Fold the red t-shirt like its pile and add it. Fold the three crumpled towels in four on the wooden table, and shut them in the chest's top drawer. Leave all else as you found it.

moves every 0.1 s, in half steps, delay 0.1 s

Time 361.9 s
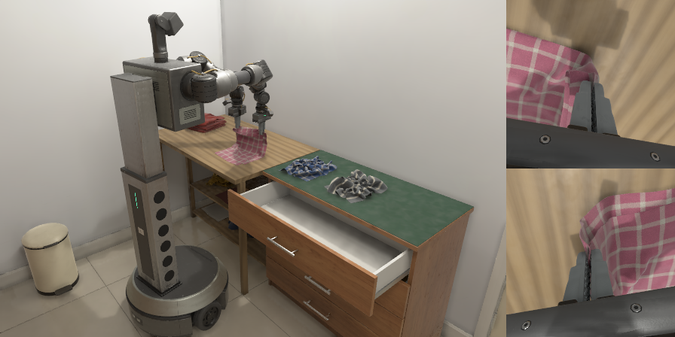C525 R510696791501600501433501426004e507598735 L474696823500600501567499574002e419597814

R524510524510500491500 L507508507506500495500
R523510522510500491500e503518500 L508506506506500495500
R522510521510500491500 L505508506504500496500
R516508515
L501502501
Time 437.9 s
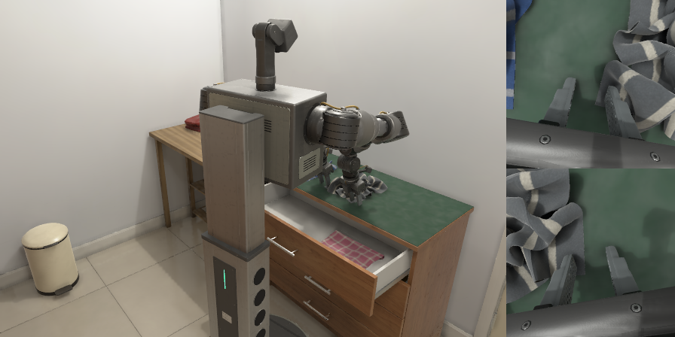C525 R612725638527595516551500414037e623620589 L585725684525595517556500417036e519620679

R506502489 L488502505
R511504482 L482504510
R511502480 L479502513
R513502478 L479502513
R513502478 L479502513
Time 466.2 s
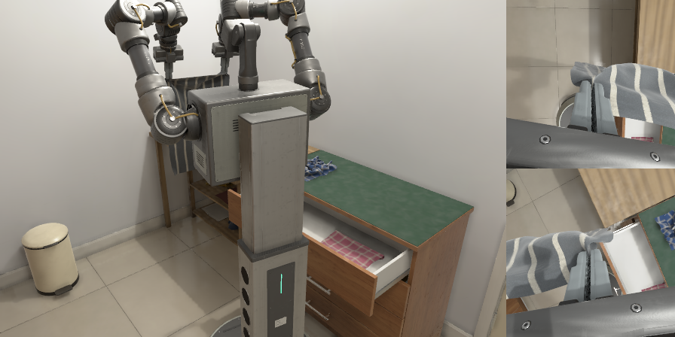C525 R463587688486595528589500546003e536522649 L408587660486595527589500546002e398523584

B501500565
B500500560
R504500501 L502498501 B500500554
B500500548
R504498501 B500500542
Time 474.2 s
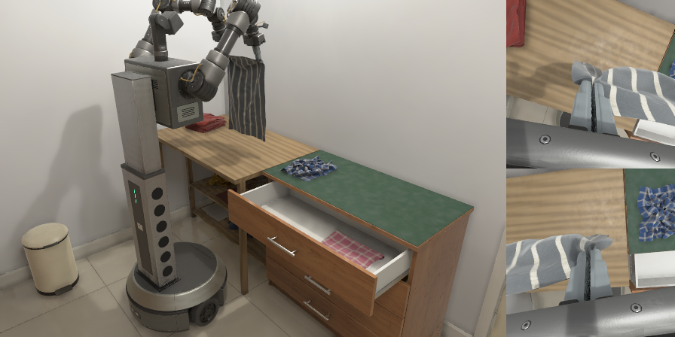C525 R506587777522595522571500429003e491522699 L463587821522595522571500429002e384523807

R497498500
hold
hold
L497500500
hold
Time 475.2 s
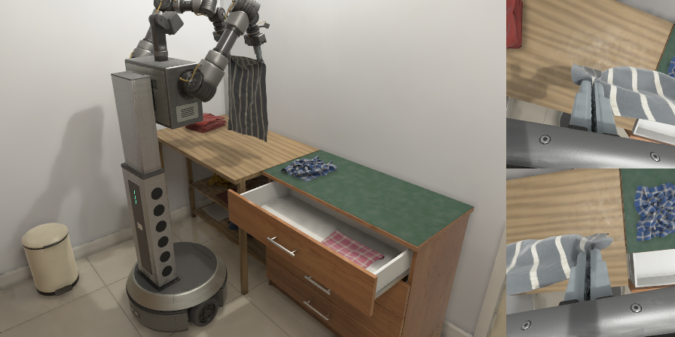C525 R507587776522595521570500428003e491522697 L464587820522595521569500428002e386523808

R500500500 L500500500 B500500500
hold
hold
hold
hold
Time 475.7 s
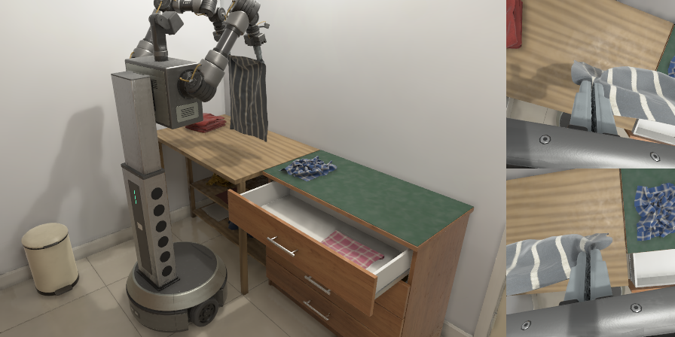C525 R507587776522595521570500428003e491522698 L464587820522595521569500428002e386523808

hold
hold
hold
hold
hold
hold
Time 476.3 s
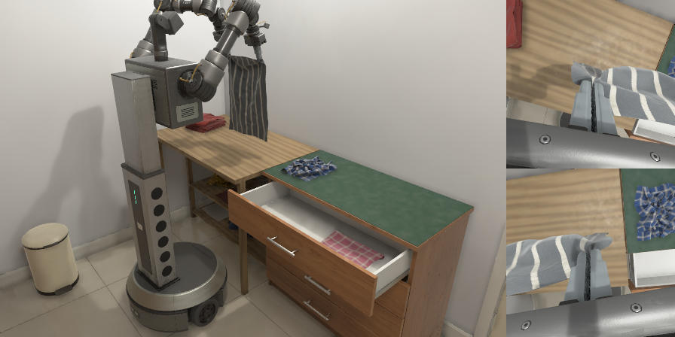C525 R507587776522595521570500428003e491522698 L464587820522595521569500428002e386523808

hold
hold
hold
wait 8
R504502493500494500500 L494502483500494500500
R505506486500488500500 L488506466500488500500e495488485
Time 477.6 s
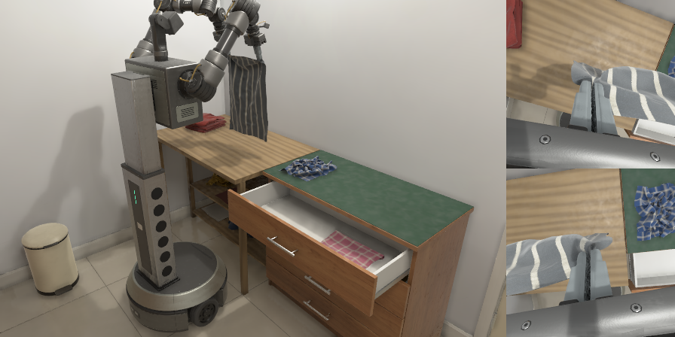C525 R507587776522595521570500429003e491522698 L464587820522595521570500428002e386523808

R509510479500482500500 L483508448500482500500e494480472
R512512473500478500500 L482510435501478501500e499482469
R514512471500476500500 L483514431501476501500e508490474
R514514474500476500500 L485516432500476500500e514494477
R514516477500476500500 L486518437499476501500e516494474
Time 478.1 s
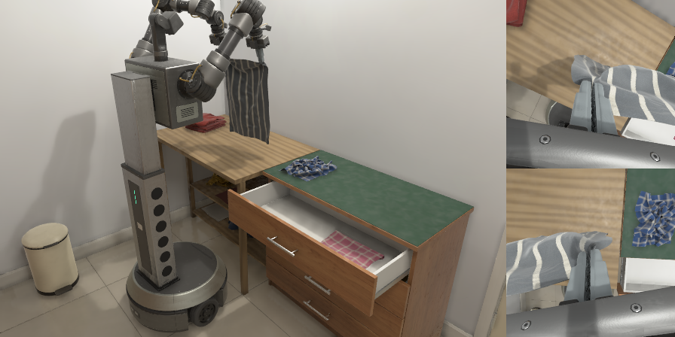C525 R510590770518595525582500442003e497523690 L460590805518595526582500442002e386520802

R512518479500476500500 L487518438499476501500e516488463
R512518479500476500500 L490520435499476501500e515484453
R514518477500476500500 L490518432500476500500
R514520477500476500500 L493520427500476500500
R515520478500478500500 L496522427500478500500
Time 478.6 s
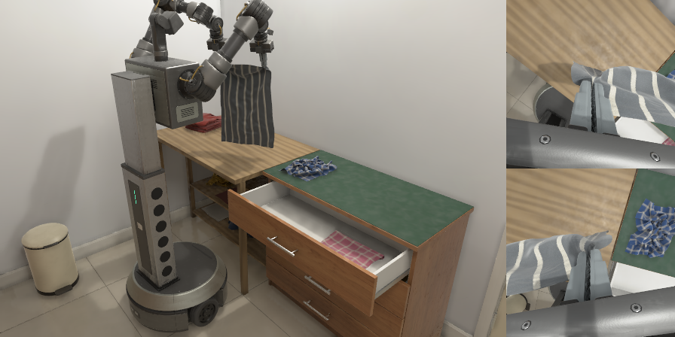C525 R513595765512595528592500461003e504526682 L457595788512595529592500461002e390517792

R518524478500478500500 L501524424499478501500
R518524478500478500500 L504524418499478501500
R518526478500476500500 L507526418500476500500
R517526477500476500500 L507526421500476500500
R514526480500478500500 L506528431500478500500
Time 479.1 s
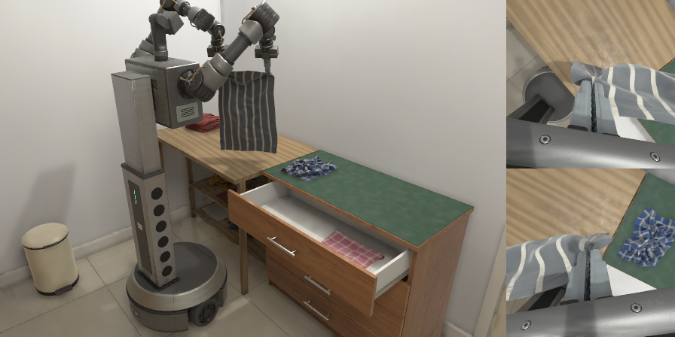C525 R518601759506595530598500481003e510531675 L458601768506595531598500481002e400518781

R511526486500478500500 L505528443500478500500
R506528494500478500500 L502528463499478499500e526514470
R503528500500482500500 L500528483497482500500e514508480
R500530517500490500500 L499530510499490501500e504502496
R499530535500496500500 L499530533500496500500e502504518
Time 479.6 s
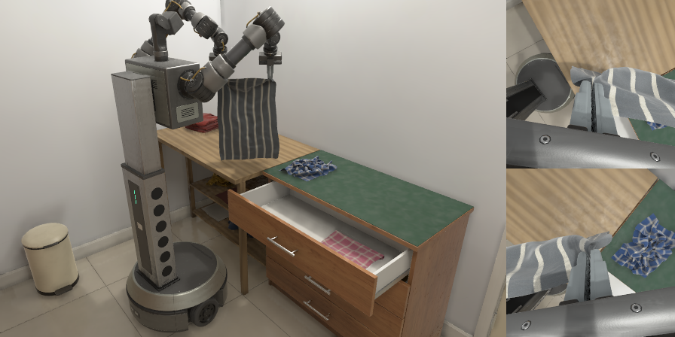C525 R520608757500595531600500498003e515536672 L459608757500595531600500498002e409522771

R500532558 L498532557e502508541
R500534572 L499534574
R502534579 L500534581
R501536576 L500536578
R500538566 L500538566
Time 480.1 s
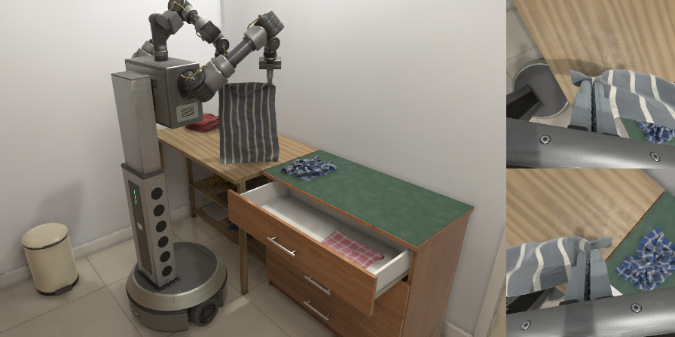C525 R520617773500595530600500499003e515540686 L459617773500595531600500499002e409525781

R500538558 L500538555
R500540552 L500540552
R501544551 L500542552
R501546551 L500546552
R501548554e488530555 L501548554
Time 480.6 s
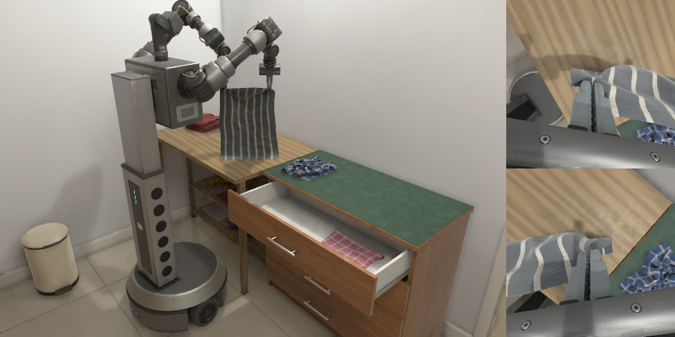C525 R520628787500595531600500499003e515547703 L459628788500595531600500499002e411531793

R500548552 L500548552
R500548550 L500546550
R501548548 L498548548
R501548548 L501548548
R500548550 L500548550
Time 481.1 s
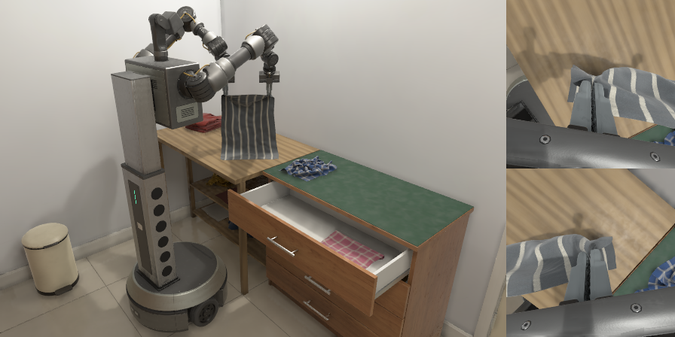C525 R520640801500595531600500499003e512556717 L459641801500595531600500499002e413539803

R500548550 L500548550
R500548550e483552550 L500548550
R501550548e481560551 L500550550
R501550548 L501550548
R501550548 L501550548e499548541
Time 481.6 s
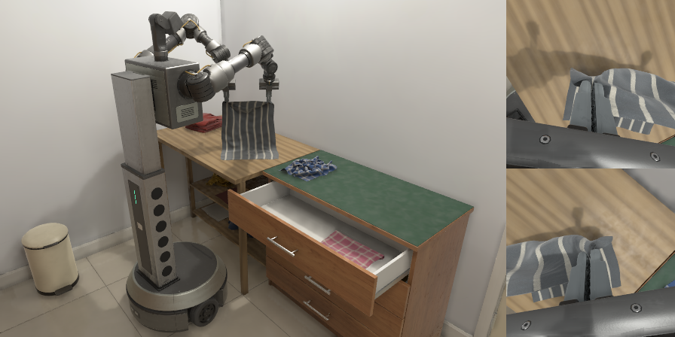C525 R520653813500595530600500499003e507569730 L460653814500595531600500499002e415549812

R501548548 L499548547e497554547
R501550548e457572553 L498550548e495552543
R501550548 L498550548e494556541
R499552544 L499548547e494558538
R501540537 L499538535
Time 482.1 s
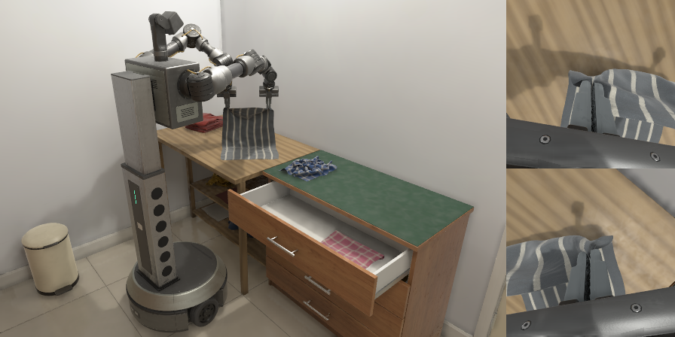C525 R521667826500595531600501499003e497587744 L460666827500595531600500499002e414562823

R500526525 L499528524
R502510513 L499514510
hold
hold
L501498499
